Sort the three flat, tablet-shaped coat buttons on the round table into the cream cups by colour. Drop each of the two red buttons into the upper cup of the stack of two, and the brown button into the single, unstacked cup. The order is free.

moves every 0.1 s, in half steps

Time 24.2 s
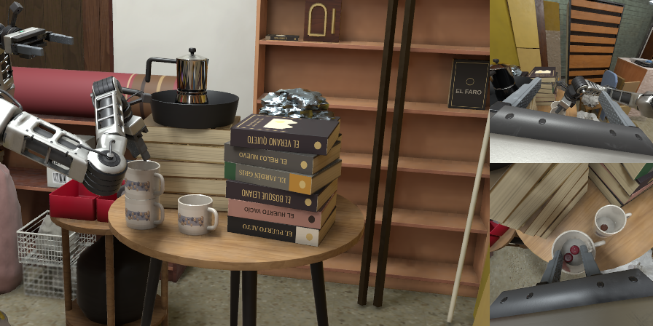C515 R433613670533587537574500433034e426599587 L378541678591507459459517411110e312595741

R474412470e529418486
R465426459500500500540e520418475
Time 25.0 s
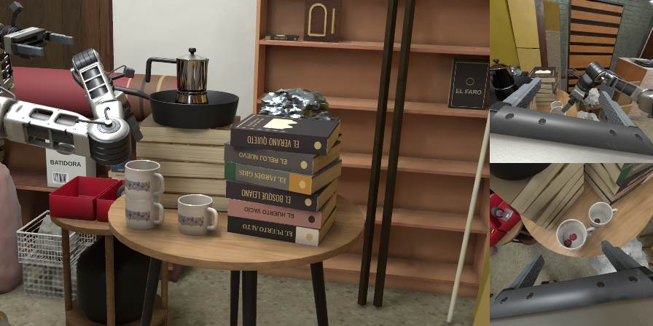C515 R424595660533587537574500433110e431580580 L378541678591507459459517411110e312595741

hold
hold
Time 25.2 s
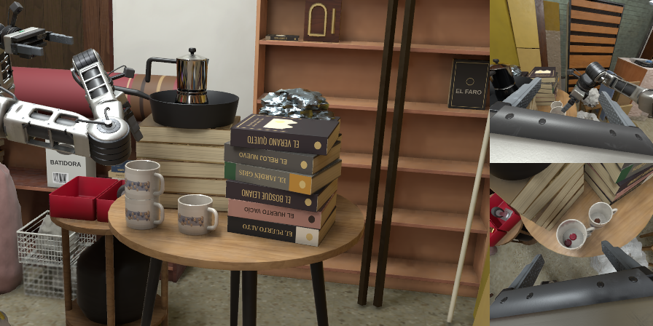C515 R424595660533587537574500433110e431580580 L378541678591507459459517411110e312595741

hold
hold
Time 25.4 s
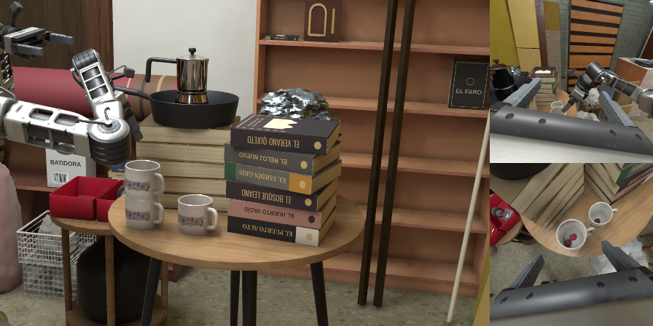C515 R424595660533587537574500433110e431580580 L378541678591507459459517411110e312595741

hold
hold
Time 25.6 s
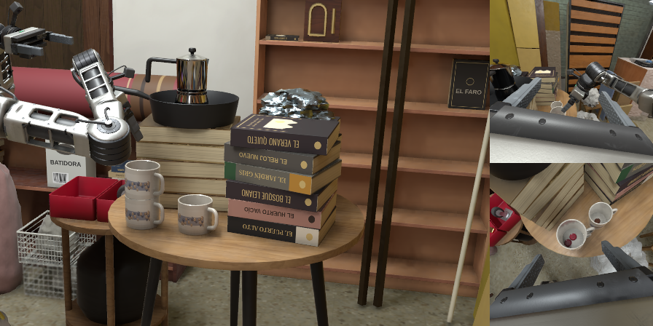C515 R424595660533587537574500433110e431580580 L378541678591507459459517411110e312595741

done
